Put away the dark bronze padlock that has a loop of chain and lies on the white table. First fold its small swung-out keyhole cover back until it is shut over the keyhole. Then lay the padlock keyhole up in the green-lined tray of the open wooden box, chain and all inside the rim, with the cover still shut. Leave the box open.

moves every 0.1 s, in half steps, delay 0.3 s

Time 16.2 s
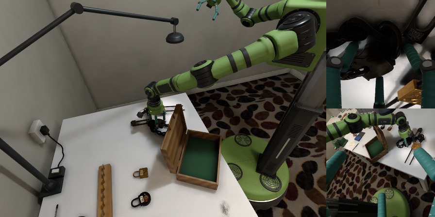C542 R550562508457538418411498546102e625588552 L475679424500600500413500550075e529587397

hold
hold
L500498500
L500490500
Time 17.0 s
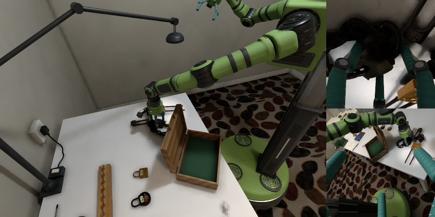C542 R550562508457538418411498546102e625588552 L475678424500600500413500550063e529586395

L513398498503526501500
L514412500504538502500
L513418501504542502500
L511430502504538502500
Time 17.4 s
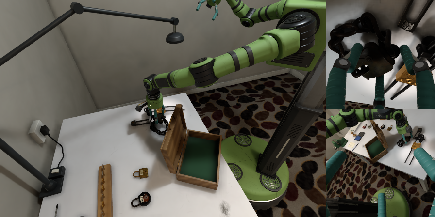C542 R550562508457538418411498546102e625588552 L476663424499600500416499554063e527576383

L508444502503530501500
L506464498
L503480501500508500500
hold
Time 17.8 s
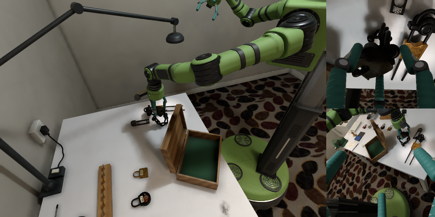C542 R550562508457538418411498546102e625588552 L478650424498600503431496572063e527570376

hold
hold
hold
hold
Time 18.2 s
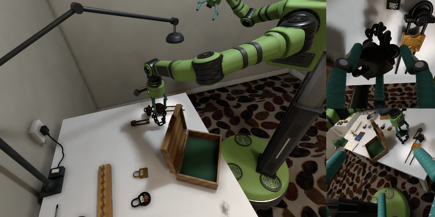C542 R550562508457538418411498546102e625588552 L478647424498600503435496576063e527569375

hold
L503496501
hold
hold
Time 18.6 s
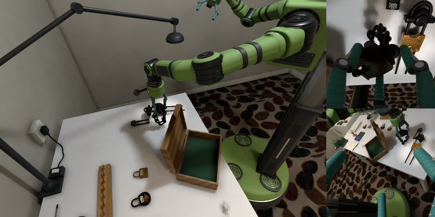C542 R550562508457538418411498546102e625588552 L478647424498600503435496576063e527569375

L502494499
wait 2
L513484501504510502500e502486484
L524476500506520506500
L538464499511532509500
L544458497512538511500
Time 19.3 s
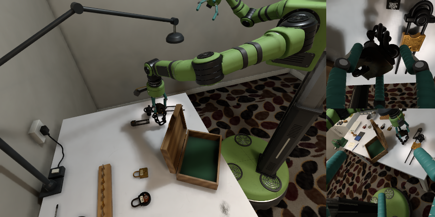C542 R550562508457538418411498546102e625588552 L478647424498600503435496576063e527568375

L548456496513542513500
L550456500515544512500
L550460500515544512500
L553462500513544513500
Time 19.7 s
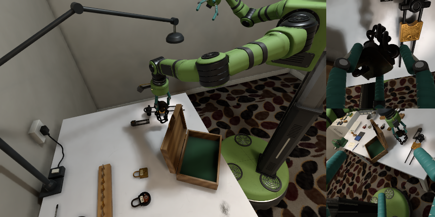C542 R550562508457538418411498546102e625588552 L485642424494599511451487586063e531565364

L557468498511544512500
L558472497508544512500
L558478497505544511500
L558484497502544513500
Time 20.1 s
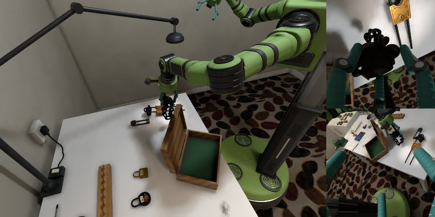C542 R550562508457538418411498546102e625588552 L494636424490597522477477595063e537563353

L560490496500546514500
L562492495500546514500
L561494490499546513500
L559494487499544513500
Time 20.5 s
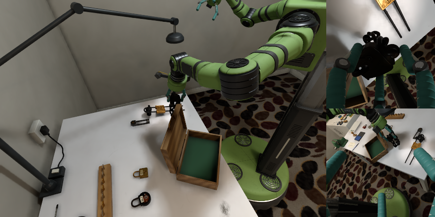C542 R550562508457538418411498546102e625588552 L504633423489596527506473596063e543562346

L555496482499544513500
L549496476497544514500
L545496470491544511500
L539496464485544510500
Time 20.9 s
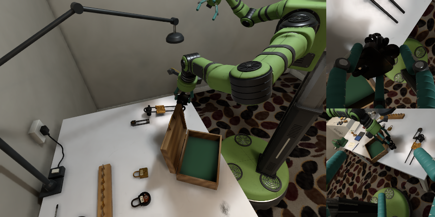C542 R550562508457538418411498546102e625588552 L514632421489595530534475591063e548561341

L534496458482544510500
L529496454482544510500
L526496449482544510500
L524496446482542510500
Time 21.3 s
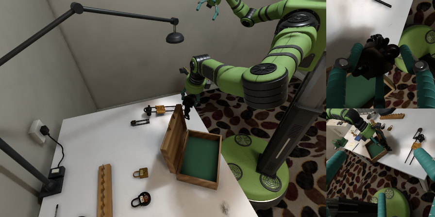C542 R550562508457538418411498546102e625588552 L522633416490596528559483579063e553560337

L522496444482542510500
L522496444483542507500
L522496444483544504500
L524496446484546501500
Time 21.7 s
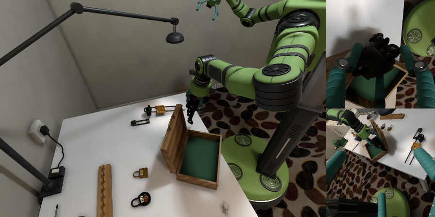C542 R550562508457538418411498546102e625588552 L526633406491598520579495561063e559558333

L524496446487546499500e537494480
L524496446488546496500e537496480
L522496447488546496500e537496483
L522496447488546496500
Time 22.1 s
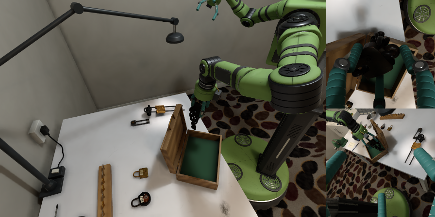C542 R550562508457538418411498546102e625588552 L530633397493599512593502538063e565557329

L524496446486546497500
L522496447488544496500
L519496453489538498500
L514496464492530498500
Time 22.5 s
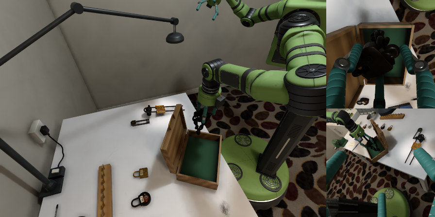C542 R550562508457538418411498546102e625588552 L534633387498600506599501510063e571556326

L510496479494518499500
hold
hold
hold
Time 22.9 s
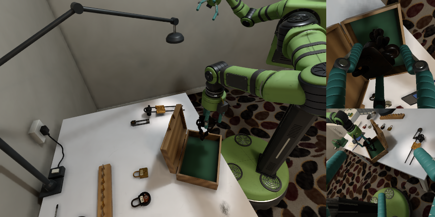C542 R550562508457538418411498546102e625588552 L537633379501600500599499488063e576554325

L500496500501500502500
hold
L500500500501502502500
L501520502501508502500
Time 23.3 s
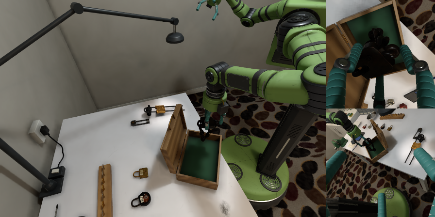C542 R550562508457538418411498546102e625588552 L537633378501600499599499486063e576554325

L500544500501514502500
L495570496501520502500
L488584486501522502500
L478584471501516502500
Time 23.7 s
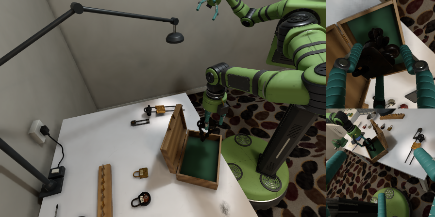C542 R550562508457538418411498546102e625588552 L537635378500600500599500484063e575554325

L470572455
L463560445499504503500
L462554444499504503500
L463550448499506503500
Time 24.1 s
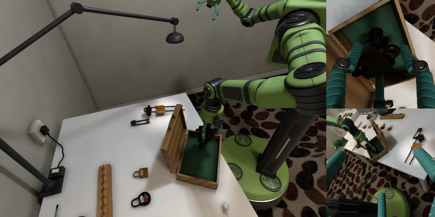C542 R550562508457538418411498546102e625588552 L534650375500600500596500473063e569556327

L465550451500510500500
L469546454500512500500
L473540456498518501500
L480532463499526503500
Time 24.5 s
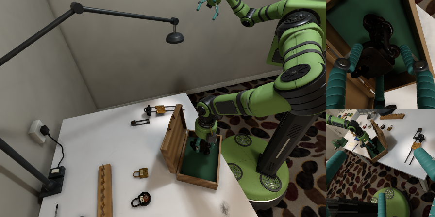C542 R550562508457538418411498546102e625588552 L527660366499600501595501470063e565557329

L488522467499538503500
L495514472500544500500
L499510474500546500500
L502510474500544500500
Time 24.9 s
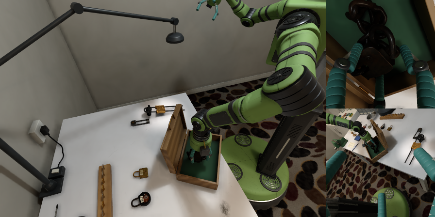C542 R550562508457538418411498546102e625588552 L523668358499600501591501458063e562559331

L507512474498544501500
L512514471498542501500
L515514473500540500500
L518514476500532500500
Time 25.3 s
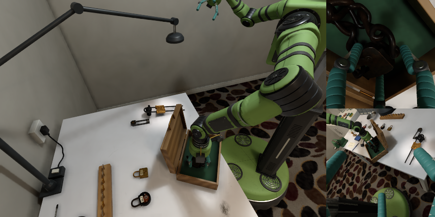C542 R550562508457538418411498546102e625588552 L522671354500600501576501435063e561560331

L520518479497524499500
L513518487497516499500
L507516493
L502508499
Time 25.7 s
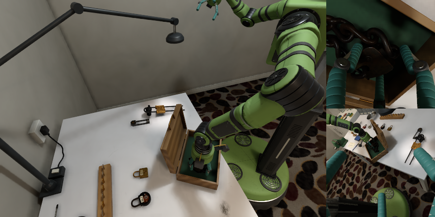C542 R550562508457538418411498546102e625588552 L525673349499600501559502419063e562559331

hold
hold
L502502499
hold
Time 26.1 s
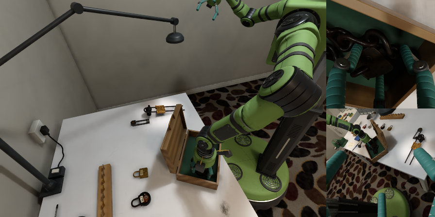C542 R550562508457538418411498546102e625588552 L526676348500600501555501416063e561560331

L500498500500500500500
hold
hold
hold
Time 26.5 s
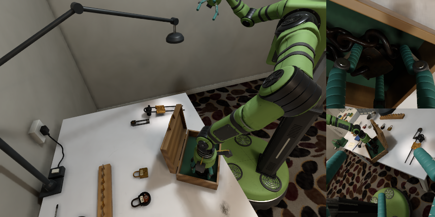C542 R550562508457538418411498546102e625588552 L526676348500600501555501416063e561560331

hold
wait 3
L500498500500500500512
L500500500
hold
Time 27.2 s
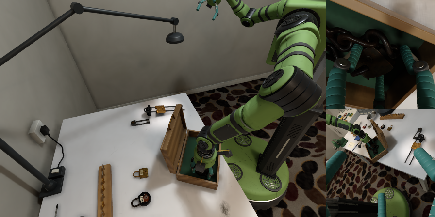C542 R550562508457538418411498546102e625588552 L526676348500600501555501416063e561560331

hold
hold
L500490500
L502474499498502501500
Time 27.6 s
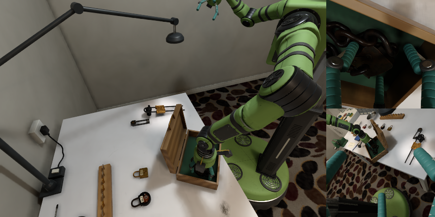C542 R550562508457538418411498546102e625588552 L526676348500600501555501416075e561560331

L502454499
L503438501500502500509
L507426503496500505500
L515418504488500515519
L521414505481500525500
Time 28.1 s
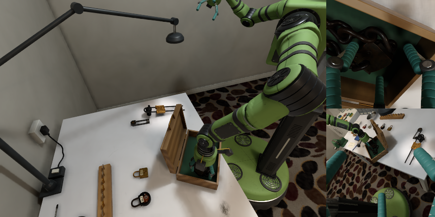C542 R550562508457538418411498546102e625588552 L526671348499600500554501416075e566557329

L526412507475500531507e582458479
L523420509478500532500
L517434508482500527500
L511456505488500518500
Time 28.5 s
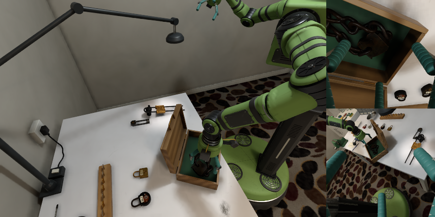C542 R550562508457538418411498546102e625588552 L529656348490599493554500416097e578548325

L504478502
L501494502498500504500
L500500500
hold
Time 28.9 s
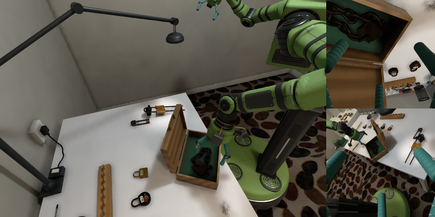C542 R550562508457538418411498546102e625588553 L532645349475595483554499416100e586545323

hold
hold
hold
hold
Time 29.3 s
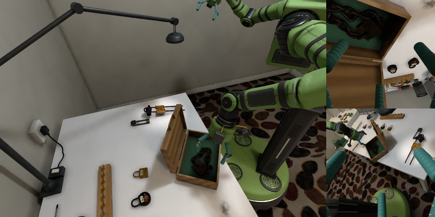C542 R550562508457538418411498546102e625588553 L532645350474595482554499416100e586545323

hold
hold
hold
hold
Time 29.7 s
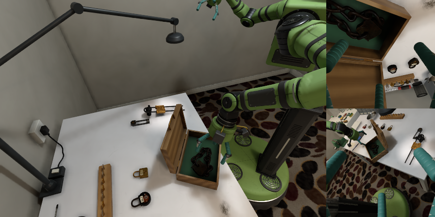C542 R550562508457538418411498546102e625588553 L532645349474595482554499416100e586545323

hold
hold
